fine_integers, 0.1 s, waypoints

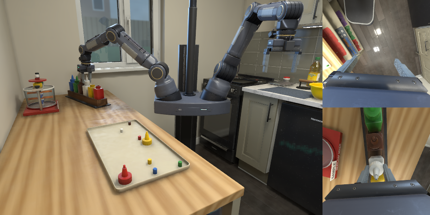R -161 -734 158, -11 -12 -99, -75 66 0, 40. L 430 308 305, 0 0 -100, 0 100 0, 110. Base. Camera 1267 -187 395, -96 0 -29, 0 100 0
-16111,-73418,15758,12241,-27269,968,3992,43044,30832,30529,1,-31396,-7,11000,0,0,0

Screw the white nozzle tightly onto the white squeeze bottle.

-16288,-73557,15285,12804,-28503,-11,3097,43031,30865,30530,0,-31405,-3,11000,-3,35,4
